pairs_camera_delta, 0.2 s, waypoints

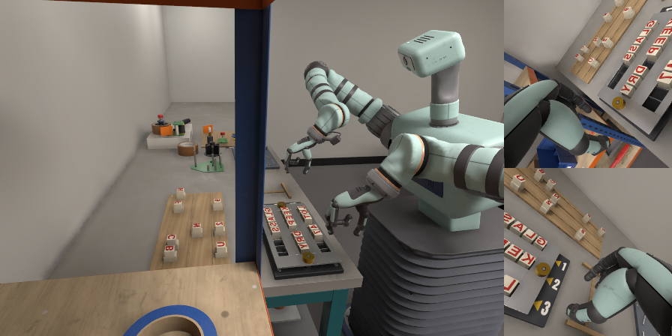R 142 8 903, -2 93 37, -100 -5 8, 26, tips 12 13 104, 12 66 105, 6 37 62. L 194 132 595, -2 93 38, 100 5 -6, 26, tips 13 -13 104, 13 -66 105, 5 -36 62. Base. Camera 470, 2 -93 -37

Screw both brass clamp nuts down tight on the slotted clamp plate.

R: position x=+15 y=-16 z=+11 rotation rx=-0.1 ry=+0.8 rz=+0.3 grip=-1 thumb thumb_x=+0 thumb_y=+1 thumb_z=+0 index index_x=+0 index_y=+0 index_z=+0 middle middle_x=+0 middle_y=+0 middle_z=+0 | L: position x=+18 y=-6 z=-14 rotation rx=+0.0 ry=+0.7 rz=+0.2 grip=+1 thumb thumb_x=+0 thumb_y=+0 thumb_z=+0 index index_x=+0 index_y=+0 index_z=+0 middle middle_x=+0 middle_y=+0 middle_z=+0 | base forward=+0 left=+0 turn_left=+0.0
